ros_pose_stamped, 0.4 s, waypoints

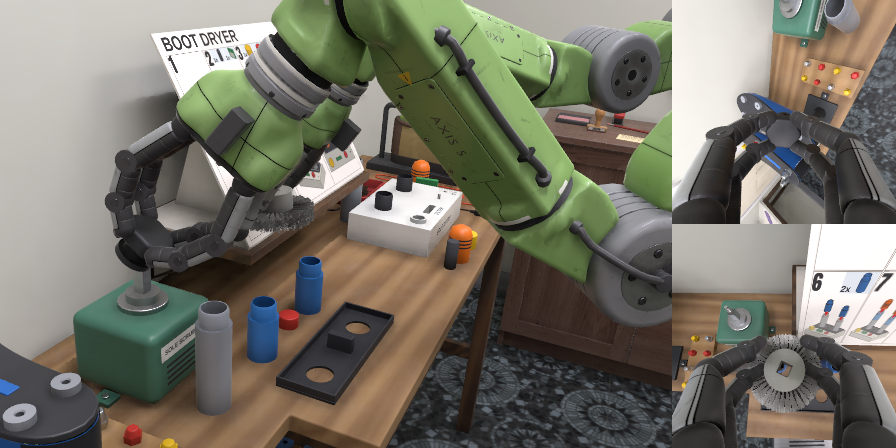R 571 121 234, 54 0 -84, -1 -100 -1, 36, tips 18 -26 147, 18 26 146, -18 29 147, -18 -29 147. L 527 403 283, 59 17 -79, -79 -7 -61, 14, tips 19 14 146, 18 -16 146, -18 -16 146, -18 15 146. Base. Camera 239 798 492, 30 -88 -38, -93 -35 7
right_pose: {position: {x: 0.5713, y: 0.1208, z: 0.2336}, orientation: {x: -0.959, y: 0.004, z: -0.282, w: 0.002}}
right_gripper: {position: 0.0356}
right_thumb: {thumb_x: 0.0184, thumb_y: -0.0258, thumb_z: 0.1465}
right_index: {index_x: 0.0184, index_y: 0.0258, index_z: 0.1465}
right_middle: {middle_x: -0.0184, middle_y: 0.0293, middle_z: 0.1469}
right_ring: {ring_x: -0.0184, ring_y: -0.0289, ring_z: 0.1467}
left_pose: {position: {x: 0.5271, y: 0.4030, z: 0.2834}, orientation: {x: -0.712, y: 0.623, z: -0.175, w: 0.273}}
left_gripper: {position: 0.0136}
left_thumb: {thumb_x: 0.0189, thumb_y: 0.0136, thumb_z: 0.1456}
left_index: {index_x: 0.0184, index_y: -0.0159, index_z: 0.1458}
left_middle: {middle_x: -0.0184, middle_y: -0.0163, middle_z: 0.1459}
left_ring: {ring_x: -0.0184, ring_y: 0.0149, ring_z: 0.1460}
base: {forward: 0.0000, left: 0.0000, turn_left: 0.000}

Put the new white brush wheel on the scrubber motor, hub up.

right_pose: {position: {x: 0.6326, y: 0.1983, z: 0.2336}, orientation: {x: -0.941, y: -0.116, z: -0.313, w: 0.047}}
right_gripper: {position: 0.0360}
right_thumb: {thumb_x: 0.0184, thumb_y: -0.0262, thumb_z: 0.1470}
right_index: {index_x: 0.0184, index_y: 0.0261, index_z: 0.1466}
right_middle: {middle_x: -0.0184, middle_y: 0.0088, middle_z: 0.1409}
right_ring: {ring_x: -0.0184, ring_y: -0.0085, ring_z: 0.1408}
left_pose: {position: {x: 0.5271, y: 0.4031, z: 0.2833}, orientation: {x: -0.712, y: 0.623, z: -0.175, w: 0.273}}
left_gripper: {position: 0.0000}
left_thumb: {thumb_x: 0.0175, thumb_y: 0.0012, thumb_z: 0.1403}
left_index: {index_x: 0.0234, index_y: 0.0021, index_z: 0.1388}
left_middle: {middle_x: -0.0134, middle_y: 0.0027, middle_z: 0.1379}
left_ring: {ring_x: -0.0134, ring_y: -0.0041, ring_z: 0.1380}
base: {forward: 0.0000, left: 0.0001, turn_left: 0.000}
